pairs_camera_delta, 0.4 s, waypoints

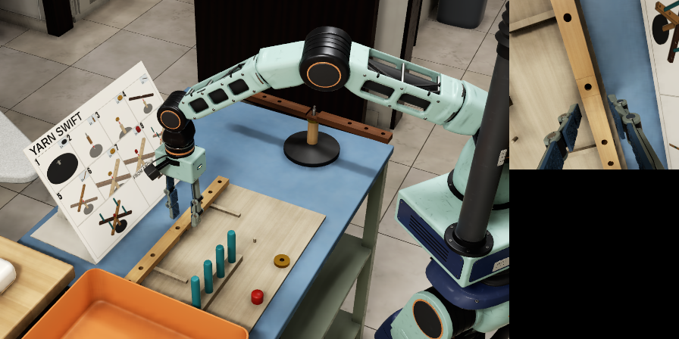R -160 100 1712, 0 79 62, -88 -29 38, 46. Base. Camera 1191, 1 -79 -62

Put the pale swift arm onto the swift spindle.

position x=+0 y=+10 z=+8 rotation rx=+0.0 ry=-0.1 rz=+0.1 | base forward=+0 left=+0 turn_left=+0.0
